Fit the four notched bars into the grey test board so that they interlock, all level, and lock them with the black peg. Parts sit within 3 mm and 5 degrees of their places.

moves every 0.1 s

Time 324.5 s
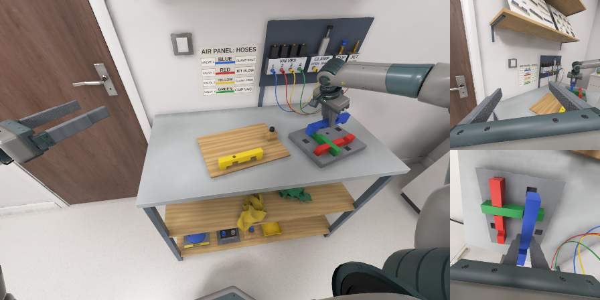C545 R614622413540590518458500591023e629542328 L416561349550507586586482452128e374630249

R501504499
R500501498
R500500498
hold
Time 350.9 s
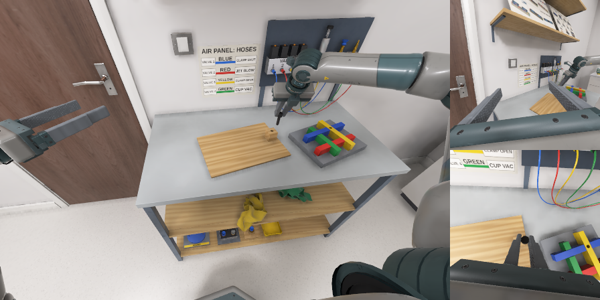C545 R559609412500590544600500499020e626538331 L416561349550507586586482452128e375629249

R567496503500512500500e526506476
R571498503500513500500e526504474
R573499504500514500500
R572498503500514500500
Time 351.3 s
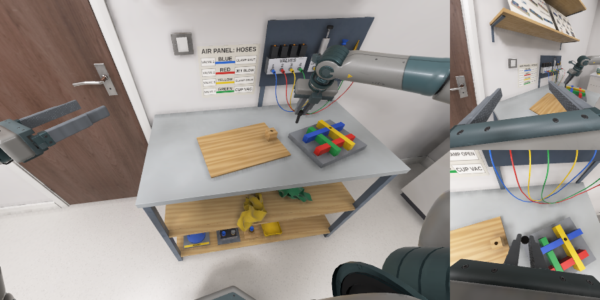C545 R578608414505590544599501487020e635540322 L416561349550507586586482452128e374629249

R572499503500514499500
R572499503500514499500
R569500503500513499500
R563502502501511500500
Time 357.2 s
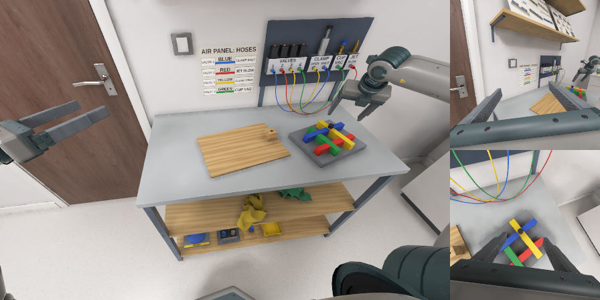C545 R621606404516590541593500463098e650547303 L416561349550507586586482452128e374629249

R503474461
R502479468
R501486478
hold
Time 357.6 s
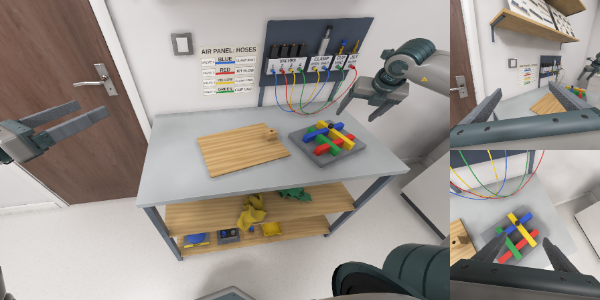C545 R622599395516590542593500463098e654549294 L416561349550507586586482452128e374629249

hold
hold
hold
hold
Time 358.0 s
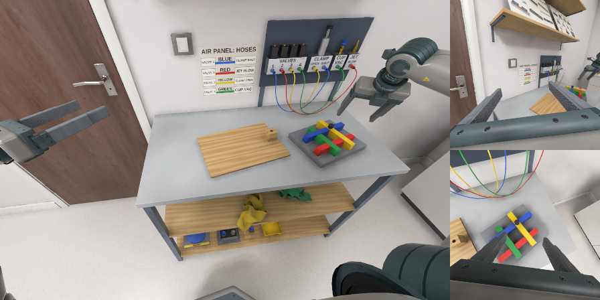C545 R622599394516590541593500463098e654549294 L416561349550507586586482452128e374629249

hold
hold
hold
hold
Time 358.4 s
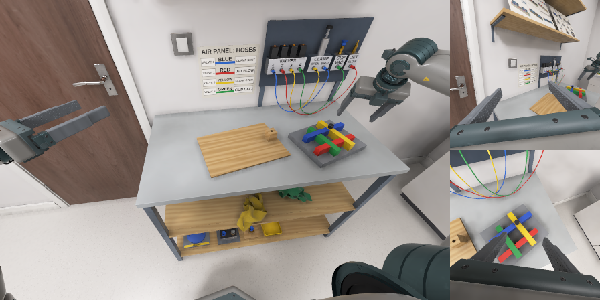C545 R622599394516590541593500463098e654549294 L416561349550507586586482452128e374629249

done
